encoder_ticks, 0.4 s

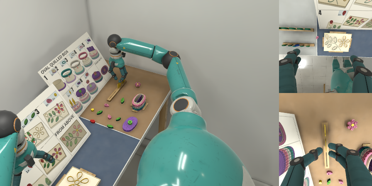R joints 97 87 -49 80 -87 104 17, 553 -450 74, -1 0 -100, -100 -1 1, 14, tips 0 -16 145, 12 15 147, -12 15 146. L joints 147 91 -71 109 -55 116 -31, 400 277 260, 0 0 -100, 0 -100 0, 126, tips 0 75 145, 12 -74 147, -12 -74 147. Torso joints 312. Base. Camera -52 467 915, 34 -67 -66, -89 -45 -1
3156,3043,1493,2954,1060,3230,2238,14,0,-16,145,12,15,147,-12,15,146,3725,3083,1237,3286,1423,3364,1700,126,0,75,145,12,-74,147,-12,-74,147,312,0,0,2048

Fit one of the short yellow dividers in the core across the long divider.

3137,3047,1491,2963,1060,3209,2239,14,0,-16,145,12,15,147,-12,15,146,3725,3083,1237,3286,1423,3364,1700,126,0,75,145,12,-74,147,-12,-74,147,312,0,0,2048
